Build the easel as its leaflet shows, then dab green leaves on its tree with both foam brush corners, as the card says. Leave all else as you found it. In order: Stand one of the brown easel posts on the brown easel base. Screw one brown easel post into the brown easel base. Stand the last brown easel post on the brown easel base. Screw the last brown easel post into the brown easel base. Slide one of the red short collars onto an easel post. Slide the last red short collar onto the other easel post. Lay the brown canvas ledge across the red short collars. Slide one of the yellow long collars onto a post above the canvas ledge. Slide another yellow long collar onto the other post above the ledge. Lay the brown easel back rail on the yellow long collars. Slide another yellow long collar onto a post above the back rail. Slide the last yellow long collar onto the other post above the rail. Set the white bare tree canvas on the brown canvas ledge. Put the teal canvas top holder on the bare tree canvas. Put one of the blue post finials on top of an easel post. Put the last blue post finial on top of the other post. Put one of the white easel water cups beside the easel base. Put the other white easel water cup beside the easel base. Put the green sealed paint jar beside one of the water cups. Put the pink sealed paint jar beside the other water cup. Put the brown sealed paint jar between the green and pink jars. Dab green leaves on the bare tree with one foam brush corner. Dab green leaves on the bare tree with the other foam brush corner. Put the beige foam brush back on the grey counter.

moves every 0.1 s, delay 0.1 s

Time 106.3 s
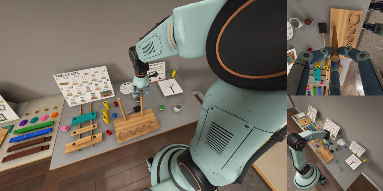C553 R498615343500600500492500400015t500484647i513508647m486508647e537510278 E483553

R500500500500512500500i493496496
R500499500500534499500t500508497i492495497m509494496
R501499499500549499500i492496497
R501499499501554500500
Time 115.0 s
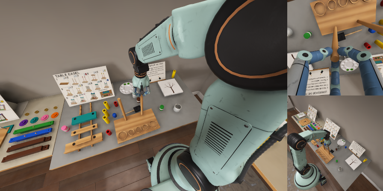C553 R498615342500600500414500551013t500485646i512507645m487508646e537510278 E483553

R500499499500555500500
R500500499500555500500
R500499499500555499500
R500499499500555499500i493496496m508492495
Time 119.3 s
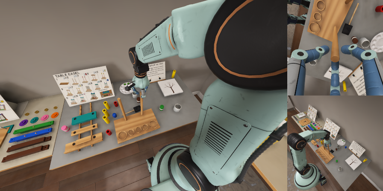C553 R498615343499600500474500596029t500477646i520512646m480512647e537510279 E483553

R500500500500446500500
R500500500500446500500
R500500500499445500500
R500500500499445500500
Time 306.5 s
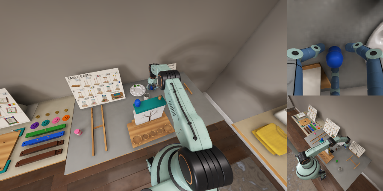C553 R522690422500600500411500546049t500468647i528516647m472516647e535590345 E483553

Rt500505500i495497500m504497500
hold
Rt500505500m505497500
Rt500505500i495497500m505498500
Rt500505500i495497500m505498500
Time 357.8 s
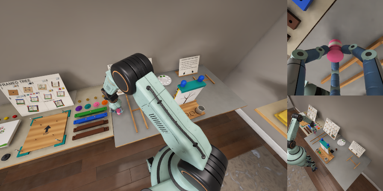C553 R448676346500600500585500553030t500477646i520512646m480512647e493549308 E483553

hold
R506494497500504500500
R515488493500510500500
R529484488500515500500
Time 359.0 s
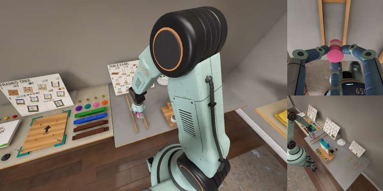C553 R497658330499600500598501478030t500477646i520511646m480511647e521521296 E483553

R563485487499530499500
R562487490499529499500
R563488491499529499500
R563489493499528499500
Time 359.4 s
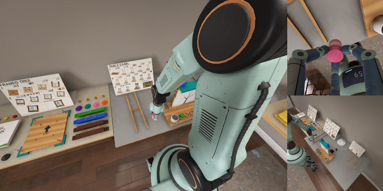C553 R521652325498600499582501442030t500477646i520511646m480511647e537513288 E483553

R563491496499528499500
R564495500499529499500
R565499504499529499500
R565505511499529499500
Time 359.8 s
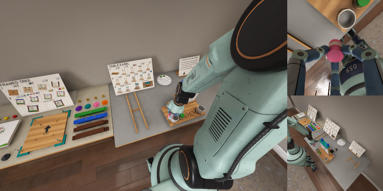C553 R553649324496600499544501410030t500477646i520511646m480511647e549510283 E483553

R564511517499528499500
R561518522499527498500
R556522526500525498500
R555526529500523499500
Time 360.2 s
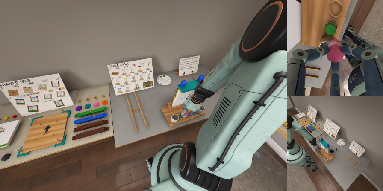C553 R580654332496600499503499400030t500477646i520511646m480511647e561515292 E483553

R553528529500519499500
R548528526500510499500
R541526522
R529521516
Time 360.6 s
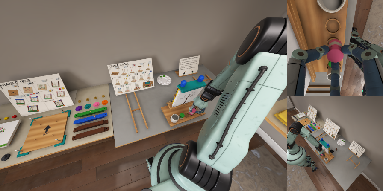C553 R601666343495600499481498402030t500477646i520511646m480511647e577527307 E483553

R517516510
R508509505
Rt500507498i492495497m510494496
Rt500505498i494496497m508495496
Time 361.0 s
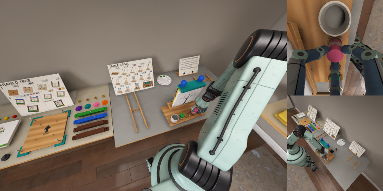C553 R608671347496600500481499402030t500477646i520511646m480511647e584534312 E483553

hold
hold
R499502500501500499500t500506498m508496497
R498504500502500499500
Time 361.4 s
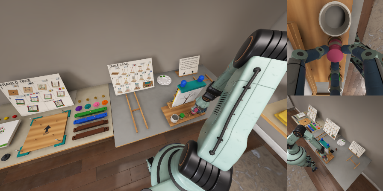C553 R608672347496600500481499402030t500477646i521511646m480511646e584534312 E483553

R498505499
R500506499
R500506500
R500506500
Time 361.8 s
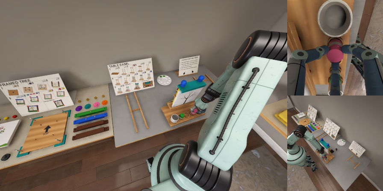C553 R608674347497600501481501402030t500477646i521511646m480512647e584535313 E483553

R500505500
R500505500
R500505500
R500504500i493497498m507494497
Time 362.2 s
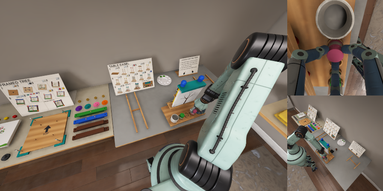C553 R607676347497600501481501402030t500477646i521511646m480512647e585537314 E483553

R500502500
hold
Rt500507497i492496497m509494496
Rt500508497i491495496m511493495
Rt500504499i495497499m505496498
Rt500499500i500500501m500499500
R500500500t500497500i502501500m498501500
Rt500496500i504502500m496502500
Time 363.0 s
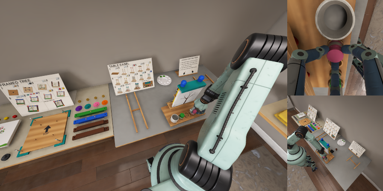C553 R608677347497600502481501402031t500477646i521512647m480512647e585537315 E483553

hold
Rt500498500i502501500m497502500
Ri501501500
Rt500499500
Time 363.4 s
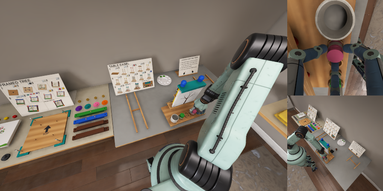C553 R608677347497600501481501402039t500473646i524513647m476514647e585537315 E483553

hold
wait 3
R504491499t500495500i504503500m496502500
R509482498
R513475497
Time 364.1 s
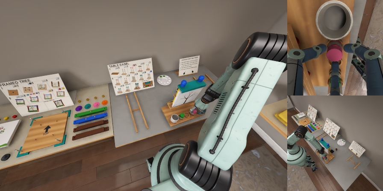C553 R609674346497600502481501402045t500470646i526515647m474515647e585536314 E483553

R514473497500499500500i502501500
R514477501501493499500
R515483506501486499500
R518485514501479499500
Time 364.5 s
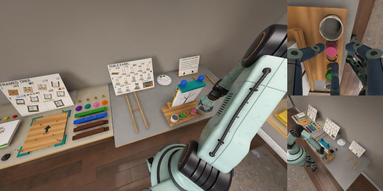C553 R615664347498600503489502401050t500467646i529517647m471516647e584530307 E483553

R521486522502474499500
R519489528502472499500
R515492531502472499500
R510494533502472499500
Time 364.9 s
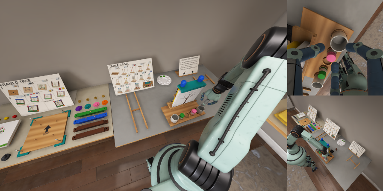C553 R623658357498600504529504404050t500467646i529517647m471516647e586532308 E483553

R506496534503472498500
R502497534503472498500
R499497534503471498500
R496496534503471497500
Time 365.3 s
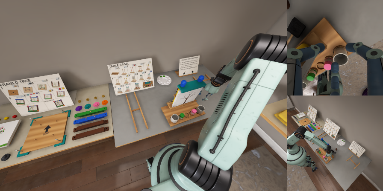C553 R625656372498600507567506426050t500467646i529517647m471516647e587537313 E483553

R494497534503471497500
R491497532503472497500
R488498531503472496500
R486499531503472496500
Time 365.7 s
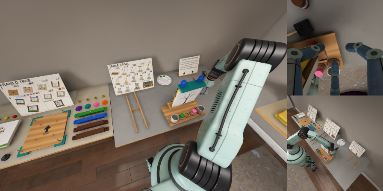C553 R622654386500600510592504462050t500467646i529517647m471516647e585542319 E483553

R483501531502472496500
R480504529502472495500
R476507527502471495500
R474509524502472495500
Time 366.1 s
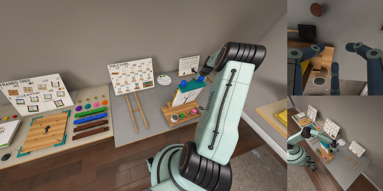C553 R613656400502599513600497505050t500467646i529517647m471516647e581547325 E483553

R472513522502472495500
R470518521502472495500
R469523518501472495500
R474526514501474495500
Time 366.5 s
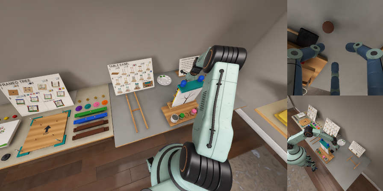C553 R600662409504599516588489546050t500467646i529517647m471516647e575552330 E483553

R480526510501479496500
R488523506501484497500
R495517502501490498500
R498509500501495499500
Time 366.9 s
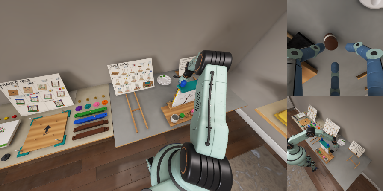C553 R593673413505598518570484570050t500467646i529517647m471516647e571559335 E483553

R499503500
hold
hold
R498508500
R496516500
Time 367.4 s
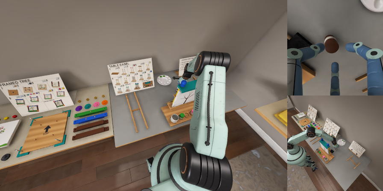C553 R593674413505598519568483572050t500467646i529517647m471516647e571560336 E483553

R496520500
R499519500
R500512500
hold
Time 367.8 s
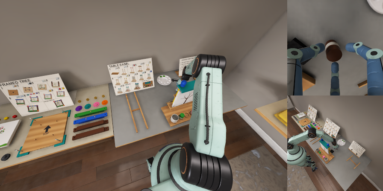C553 R591682413505598519568483571050t500467646i529517647m471516647e570565338 E483553

R500500499
hold
Rt500505500i496497500m505497500
hold
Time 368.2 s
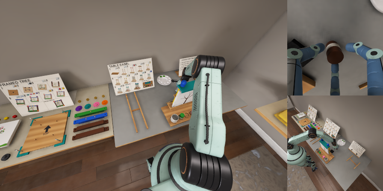C553 R591683413505598519568483571050t500467646i529517647m471516647e571565338 E483553

Rt500505500i496497500m505497500
Rt500505500i495498500m505497500
Rt500505500i495498500m505497500
Rt500505500i495498500m505497500
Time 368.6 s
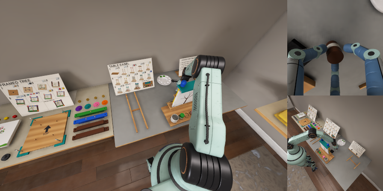C553 R591683413505598519568483571038t500473646i524514647m477513647e571565338 E483553

Rt500499500i496497500m501500499
Rt500499500i496497500
Rt500504498i496498498m506496497
Rt500509497i493497496m510494496
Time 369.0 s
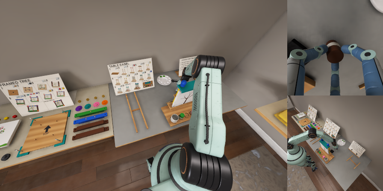C553 R591683413505598519568483571033t500474647i520511647m478513647e571565338 E483553

R500499500
R500492500i494496497
R500485500m509494497
R500483500
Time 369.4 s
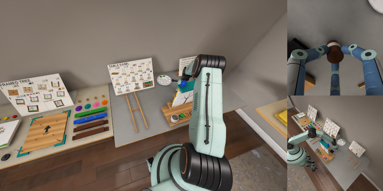C553 R591682413505598519568483571030t500476646i520511646m480512646e570564338 E483553

R500485500499499500500i493497498
R500491501
hold
R500500500
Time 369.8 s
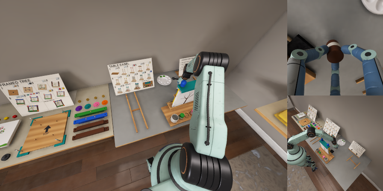C553 R591676413505598518567483572030t500476646i520511646m480512647e570561336 E483553

hold
R500498500
R500489499i493497497m508493496
R499478496
R498463491500501500500
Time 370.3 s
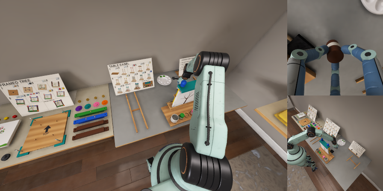C553 R591674413505598518567483572030t500476646i520511646m480512647e570559336 E483553

R496452486500500501500
R495444481500495501500i492496497m510493496
R494439478499490500500t500509497i491495496m511492495
R493437476498487500500i490495496m512491495
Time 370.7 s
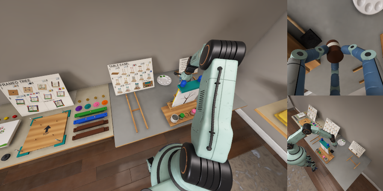C553 R590654407503598519566483574030t500476646i519511646m479511647e568544327 E483553

R492438475498485500500
R493439474499483500500t500510496i491495496
R493439472499481500500m512492494
R494442468498480500500
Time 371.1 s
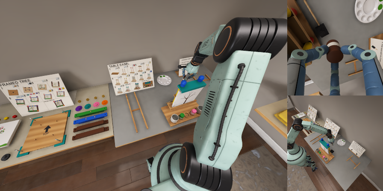C553 R587627396500598519547483587030t500476647i519511646m479511647e564526310 E483553

R497445462498479500500
R501456453498478500500
R506468445498477500500
R511486440498477500500
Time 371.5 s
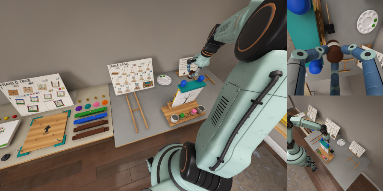C553 R585604379495598517518484597030t500476647i519511646m480511647e560514291 E483553

R514504439499477500500
R515525445499479500500
R513542454498481500500
R509554468498485500500
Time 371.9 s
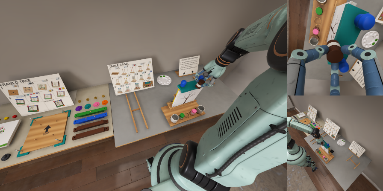C553 R591605354491598515485484598030t500476647i519511646m480511647e558508276 E483553

R506562479499488500500
R504564488499493499500
R502565492
R501565496
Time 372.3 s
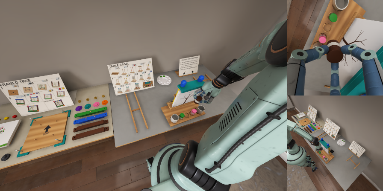C553 R594631343488599511467485593030t500476647i519511646m480511647e565511284 E483553

R500565498500500500500
R500560500
R500552501
R500538501501500499500
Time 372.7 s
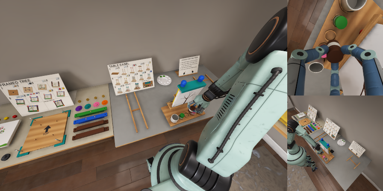C553 R595660342488599510467486593030t500476647i519511646m480511647e576523301 E483553

R499524501
R499512500
R500503500
Rt500507497i495498498m508494496
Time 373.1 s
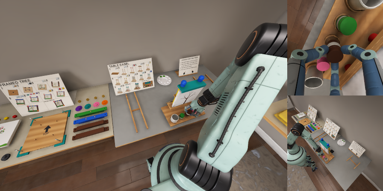C553 R594672342489599511467486593030t500476647i519511646m480511647e580530309 E483553

hold
Rm508493496
hold
R499501500
R498502499500500498500
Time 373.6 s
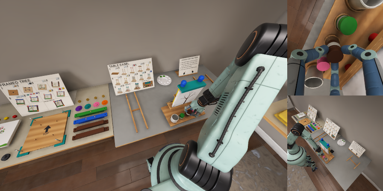C553 R595672342489599511467486593030t500476646i519511646m479511647e580530309 E483553

R497503498499500497500
R497504498499500498500
R499506499
R500506500
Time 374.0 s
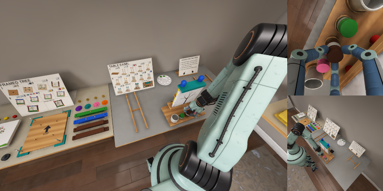C553 R594673342492599510466488593030t500476646i519511646m479511647e579531310 E483553

R500506500
R500505500
R500505500
R500505500
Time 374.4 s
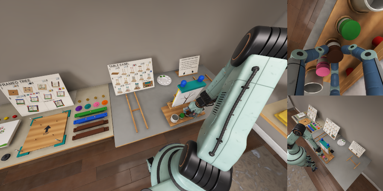C553 R594676342492599510466488593030t500476646i519511646m479511647e580532312 E483553

hold
R500501500i496497498m509494496
hold
hold
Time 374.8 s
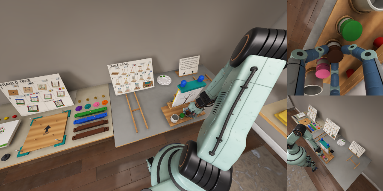C553 R594677342492599510466488593030t500476646i519511646m479511647e581533313 E483553

Rt500506498i496498499m507495497
R499499500t500502499i498499499m503498499
Rt500499500i501500500m499500500
R500500500t500497500i502502500m497501500
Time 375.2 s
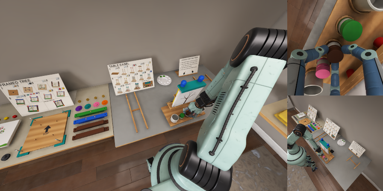C553 R594677342492599510466488593031t500476646i520511646m480512647e581533313 E483553

Rt500496500i503502500m497502500
hold
Rt500499500m497502500
Ri502501500m498501500
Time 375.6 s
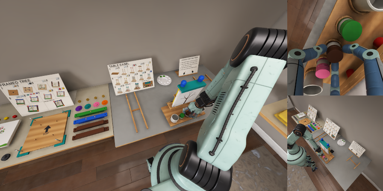C553 R594677342492599510466488593039t500472647i523513646m476514647e581533313 E483553

R500498500
R500490500
R500481500
R500471500
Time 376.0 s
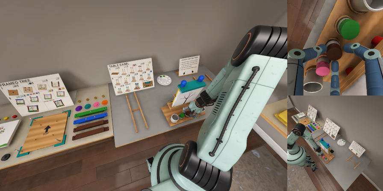C553 R593674342492599510466488593041t500472647i525514646m475514647e580532311 E483553

R500464499m500500499
R500456500
R500449500
R501443500
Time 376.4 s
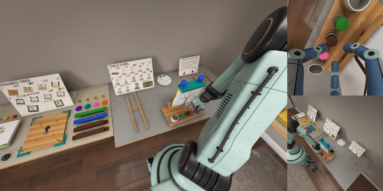C553 R593656342492599511466487593041t500472647i525514646m475514646e574522301 E483553

R501439500
R500437501
R500437501
R500437501
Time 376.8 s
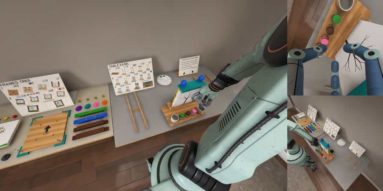C553 R593629342492599511466487593041t500472647i525514646m475514646e563511283 E483553

R500439501499500500500
R500445501
R500451501
R500465501
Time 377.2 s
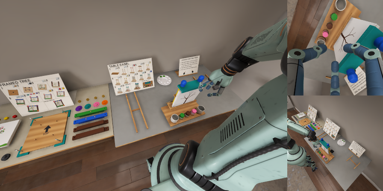C553 R593606342493599510466488593041t500472647i525514646m475514646e555507270 E483553

R500477501
R500489501
hold
hold
